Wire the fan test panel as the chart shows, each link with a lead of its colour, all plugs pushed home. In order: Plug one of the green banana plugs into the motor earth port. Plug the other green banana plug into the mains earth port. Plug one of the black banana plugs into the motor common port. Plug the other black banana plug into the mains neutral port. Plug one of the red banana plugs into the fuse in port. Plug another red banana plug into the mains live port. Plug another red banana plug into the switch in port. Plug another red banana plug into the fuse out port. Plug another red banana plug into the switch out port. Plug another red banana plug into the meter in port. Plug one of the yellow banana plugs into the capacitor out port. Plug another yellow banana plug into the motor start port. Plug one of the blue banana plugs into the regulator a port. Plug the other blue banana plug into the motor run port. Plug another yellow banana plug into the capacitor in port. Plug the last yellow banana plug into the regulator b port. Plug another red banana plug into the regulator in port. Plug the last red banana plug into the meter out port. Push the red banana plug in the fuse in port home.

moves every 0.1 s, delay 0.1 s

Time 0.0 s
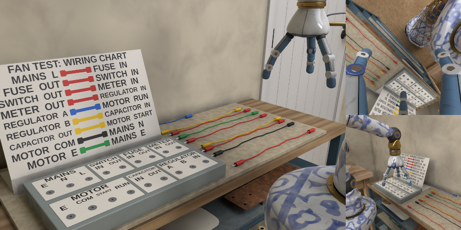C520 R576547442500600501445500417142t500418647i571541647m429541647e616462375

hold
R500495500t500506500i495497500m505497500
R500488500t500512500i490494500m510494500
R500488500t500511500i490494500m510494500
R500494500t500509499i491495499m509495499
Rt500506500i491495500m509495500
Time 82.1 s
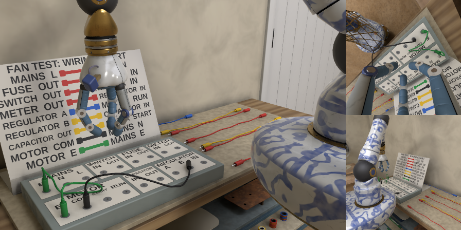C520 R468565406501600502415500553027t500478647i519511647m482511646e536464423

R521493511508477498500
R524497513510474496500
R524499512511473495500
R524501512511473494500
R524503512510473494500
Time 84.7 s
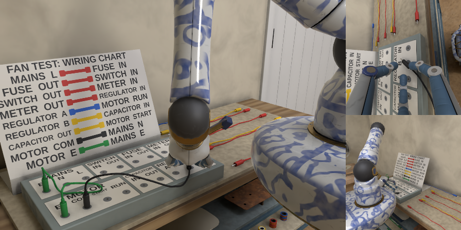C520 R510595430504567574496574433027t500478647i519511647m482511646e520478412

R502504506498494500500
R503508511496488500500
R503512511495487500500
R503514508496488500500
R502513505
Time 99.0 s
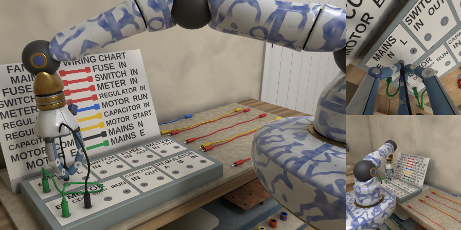C520 R440596416510599496579490440006t500486647i508506645m493506645e511509430

hold
hold
R500506501t500524486i474484479m525484479
R500508500t500526484i471483476m528482476
R500509500
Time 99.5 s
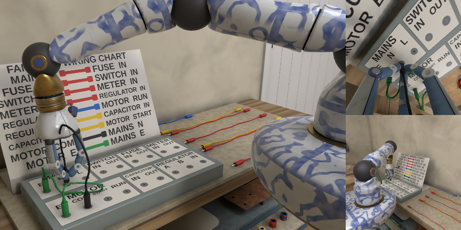C520 R440598416510599496579490440006t500486647i508506645m493506645e511510430

R500511500t500526483
R501514500t500526484i472482476
R501515500m528482476
R501511500
hold
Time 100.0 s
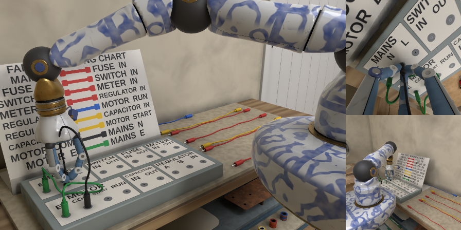C520 R440599416509600496579490440005t500487646i508506645m493506645e510511429

hold
R501507501t500513493i484490490m515490490
R501503501t500499500i499500500m501500500
R501502501i501500500m499500500
R500502500t500499500i501500500m499500500
Rt500499500i501500500m499500500
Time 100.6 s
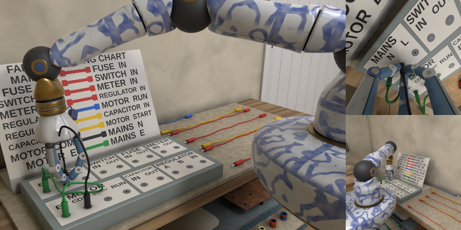C520 R440599416509599496579490440009t500485646i509507646m492508646e510511430

Rt500498500i502501500m498501500
Rt500493500i507503500m492504500
R500497501t500493500i509503500m491503500
R499486504t500497500i507502501m493502501
R497473509e504491504
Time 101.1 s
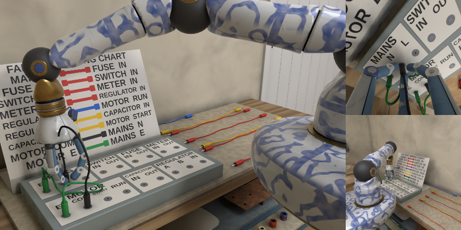C520 R440599416510599496579490440024t500478646i516510646m484511646e511510430

R494462518m498500501e504491504
R492456527
R496456535
R503461539
R519471539
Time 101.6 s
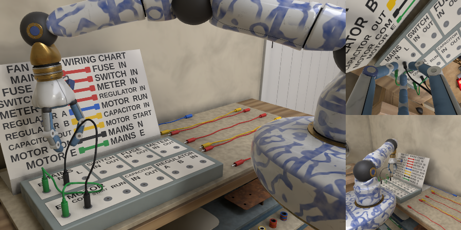C520 R438581426510599496579490440026t500479646i518510646m482511647e512506431

R534483536
R541492532
R538497526
R524499515
R510499505
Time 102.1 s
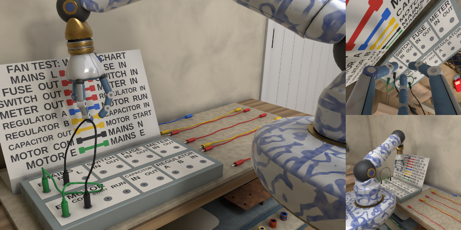C520 R453572444509600496579490440026t500479646i518510646m482511647e526491446

hold
hold
R505494504500505501500
R511489509499511502500
R519489517498519504500e526483517
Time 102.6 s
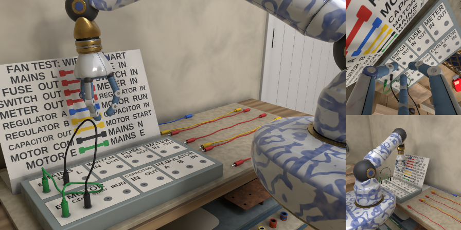C520 R456572446509599496578490438026t500479646i518510646m482511647e529488448

R524493521497525505500
R527496524495528505500
R528497524494529504500
R528499524494529503500
R528500524493529503500
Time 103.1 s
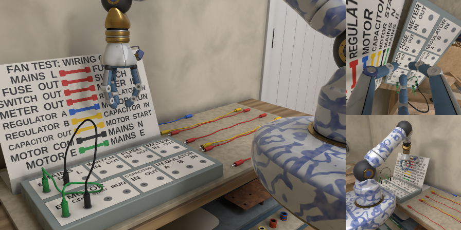C520 R469568458496599487541490409026t500479646i518510646m482511647e549477458

R528501524492529503500
R528502524491528502500
R528505524491528501500
R527507524490528501500
R527509523489527501500
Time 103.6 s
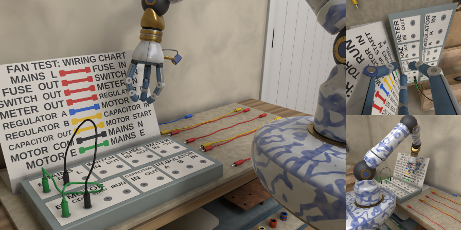C520 R483569470483596478491476403026t500479646i518510646m482511647e565473463

R526511522489527500500
R525513522488527499500
R525515522487527499500
R525517522486526499500
R525518521486526498500
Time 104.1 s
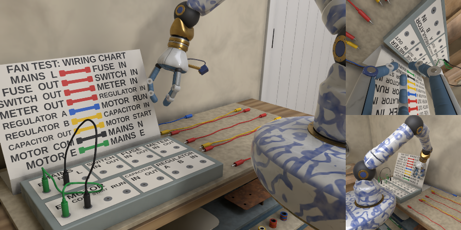C520 R496576481470590469448457426026t500479646i518510646m482511647e577477470

R523519520485525498500
R523520519484525498500
R523521519484524497500
R522522519483524496500
R521522519482523496500
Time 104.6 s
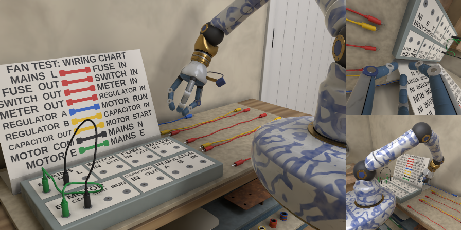C520 R507585490459583462423446465026t500479646i518510646m482511647e585485476

R522523519482523496500
R522523519482522495500
R521523518481521495500
R520523517481520494500
R518522515482518494500
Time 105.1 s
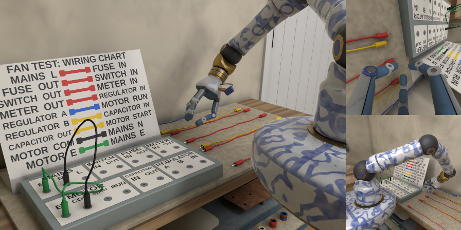C520 R519598501447571454415451522026t500479646i518510646m482511647e593502483

R512519510486513496500
R506516506491509498500
R503510502496504499500
hold
hold
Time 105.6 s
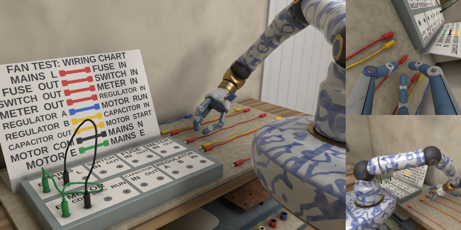C520 R523605505442565451419462545026t500479646i518510646m482511647e594511485

hold
R500499500500500500500
R499500499
R493501494500501499500
R487503488
R485506486
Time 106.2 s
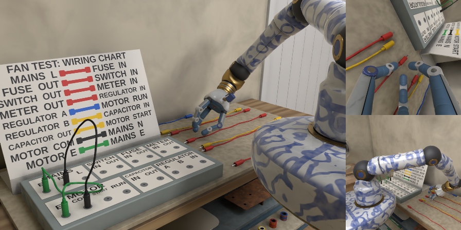C520 R521606503442566451419463545026t500479646i518510646m482511647e593510485

R487509487
R491510491501501500500
R495510495t500502500i498499500m503499500
R498508498t500505500i496498500m505497500
R499506500i496498500
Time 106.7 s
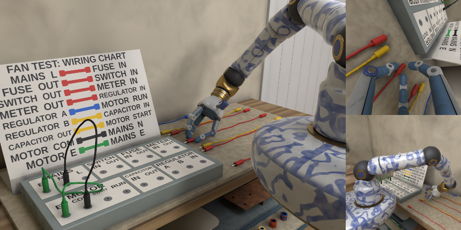C520 R516611498442566452419462546022t500481646i517510647m484510647e591512486

R500504500t500504501i496498500m505497500
R500504500t500499501i499500500m501499500
Rt500502499i495497498m505497497
Rm505496497
Rt500502499i495497497m505495497
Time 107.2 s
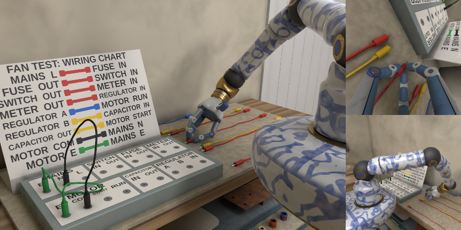C520 R516611498442566452419463546011t500486645i511507645m488508646e591512486

Ri497498499
R498500500500500500500
R498489498
R498476493499500502500m503496498
R498470478497501504500i501501500m501497499
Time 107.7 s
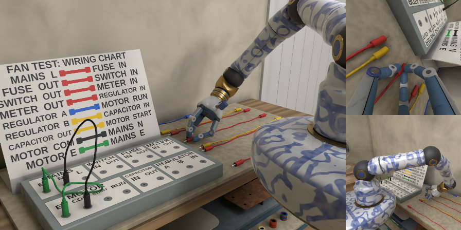C520 R516607497442565452420462546009t500486645i508505644m489508646e592508485

R496473465496501505500
R491481461496501505500
R488490465496501505500t500502500
R487499475
R488504485
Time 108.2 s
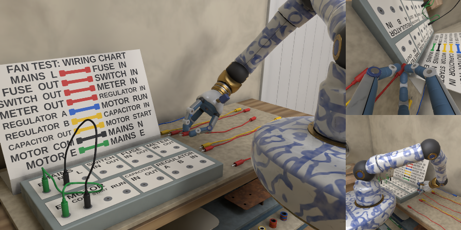C520 R511599480436558450424459550010t500485646i509506644m488508646e597502483

R492504493
hold
hold
hold
R498504500
R496507499m501496500
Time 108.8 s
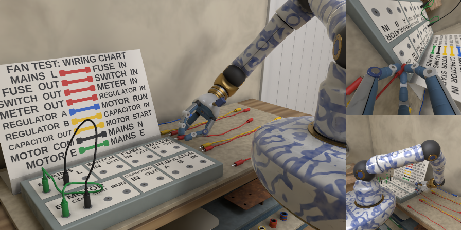C520 R509600478436558449424459550010t500485646i509506644m488508646e596504484

R497508499i501500501m501497500
R499506500500500501500
R499506500t500501500i501501501
R498507499m499497500
R499507499500500499500
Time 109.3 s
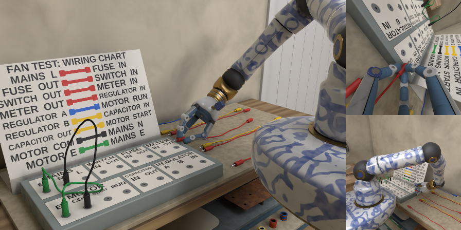C520 R508603478435557449424458550011t500486646i511507646m491509646e596506484

R499508500
R499508500t500499500i500499500m498496500
R499508500
Ri497498499m495496502
Rm494497502
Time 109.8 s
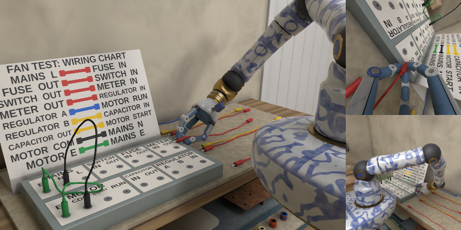C520 R508604479435557449424459550014t500485646i517509647m494509644e595508485

Rm495497502
hold
Rt500502500i493497498m497496501
R500503498t500505498i489494495m501494499
R500500498
R500493499
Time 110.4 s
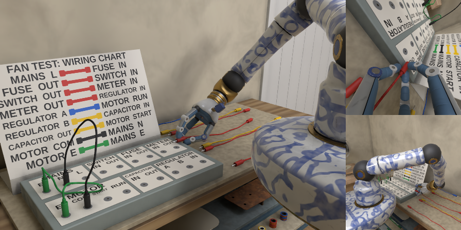C520 R508604479435557449424459550013t500486646i516509647m494509645e596507485

R501485500m503494498
R502480501t500506497m505495496
R502481501t500507497i495496498m507495496
R500488500t500508496i494496497m508495495
Rt500509496i493495497m509494495
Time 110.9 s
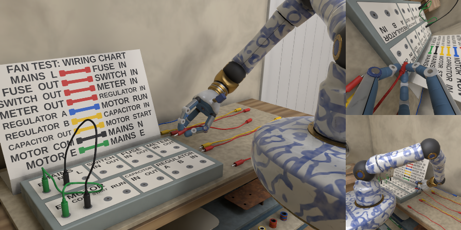C520 R509596479436557449424459550009t500486646i512507646m494507644e597500483

Ri491494496m509493494
Rt500510495i490493495m510492493
hold
R500508500t499507497i494496497m505494496
R499519499t499505498i497498498m503495498
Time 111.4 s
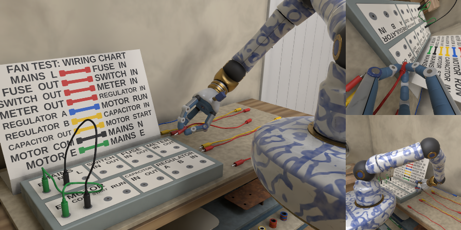C520 R509597479436557449424459550008t500486646i512506646m494507644e596501483

R499522499t499503498i499499499m501496498
R499514499t499502499m500497499
R500507500
R500505499i499499500m500498499
R499505499t500502499m500498500
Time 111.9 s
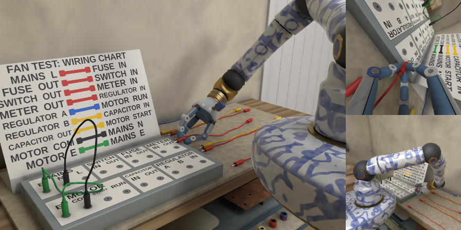C520 R509604479436557449424459550012t500485646i515508647m493507644e596507484

R499504499m499499500
R499504499
R499505499t500501500m498499501
R499505499
Ri494497498
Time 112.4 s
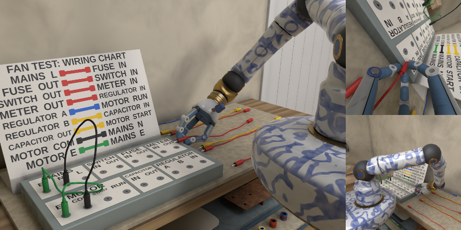C520 R508604479435557449424459550014t500485646i519509648m494508644e596508485

Rm496499502
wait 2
R499503498t500504498i487494495m501498500
R499502498
R499496499m501498499
R500488500m502498499
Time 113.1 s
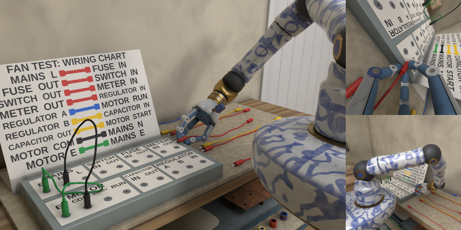C520 R509604479435557449424459550013t500487646i518510648m494507644e596507485

R501482500t500504498i490493495m504498498
R502479500t500505498i493494496m506497497
R501484501t500506497i494494496m507496496
R500492500t500507497i493493496m508496496
Rt500508496i492493495m508496495
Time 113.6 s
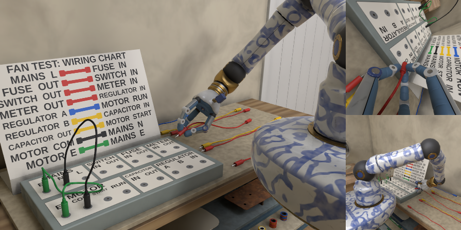C520 R509596479436557449424459550008t500487646i512507646m494507644e597501483

R500500500t500509496i491493495m509495495
Rt500510495i489492494m509495494
R500500500
R499492499502500498500
R498481498504501494500
